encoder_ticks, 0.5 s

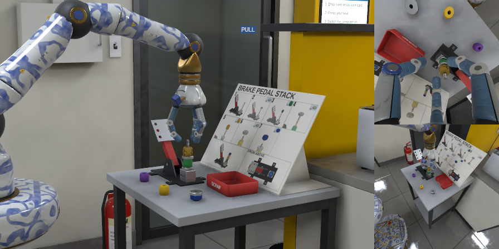R joints -26 40 -18 70 12 71 -103, 599 147 985, 0 0 -100, -36 93 0, 44, tips 0 -30 146, 26 15 147, -26 15 147. Torso joints 511. Camera 171 -1291 1271, 28 95 -16, 96 -28 0
1757,2505,1844,2847,2188,2858,871,44,0,-30,146,26,15,147,-26,15,147,511

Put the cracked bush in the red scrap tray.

1719,2568,1843,2816,2210,2827,907,44,0,-30,146,26,15,147,-26,15,147,511
